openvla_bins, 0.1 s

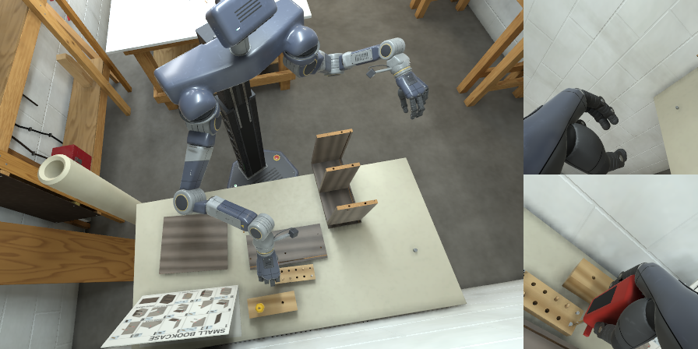R 43 351 1005, 6 41 91, 16 90 -42, 35, tips 17 23 124, 20 73 125, 4 73 125, -12 61 120, -27 68 109. L 547 -229 1001, 36 72 60, -21 -56 80, 35, tips 15 -22 124, 24 -71 125, 7 -72 125, -10 -40 66, -21 -39 60. Base. Camera 2031, -8 -40 -91

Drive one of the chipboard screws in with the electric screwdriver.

127 125 123 128 128 128 54 128 128 128 128 128 128 128 128 128 128 128 128 128 128 128 128 128 128 128 128 128 94 128 128 128 128 128 128 128 128 128 128 128 128 128 128 128 128 128 128
